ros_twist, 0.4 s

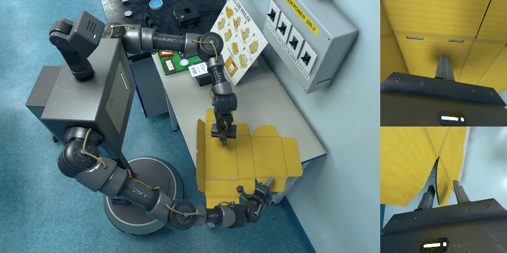R 734 -134 881, 53 76 -38, 5 42 91, 45. L 526 51 896, 7 -11 -99, 99 -7 8, 0. Base. Camera 484 -594 2121, -9 51 -86, 99 9 -5

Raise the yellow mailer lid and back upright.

right_twist: {linear: {x: -0.012, y: 0.004, z: 0.082}, angular: {x: -0.08, y: -0.46, z: 0.19}}
right_gripper: {position: 0.013}
left_twist: {linear: {x: 0.000, y: 0.000, z: 0.000}, angular: {x: 0.00, y: 0.00, z: 0.00}}
left_gripper: {position: 0.000}
cmd_vel: {linear: {x: 0.000, y: 0.000}, angular: {z: 0.000}}
